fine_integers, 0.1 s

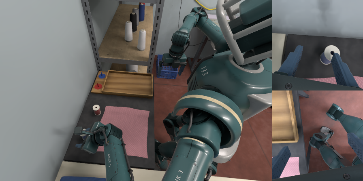R 280 -77 175, -1 0 -100, -73 -69 1, 110. L 404 451 84, 66 28 -70, 39 -92 0, 56. Base. Camera 107 496 686, 36 -53 -77, -79 -61 4
28003,-7706,17519,28807,-12394,-88,11000,40444,45106,8444,-27100,-5510,-11367,5601,0,0,0

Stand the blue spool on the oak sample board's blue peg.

28022,-7697,17495,28807,-12393,-88,11000,42011,42713,6900,-27108,-5513,-11362,5601,0,5,-2
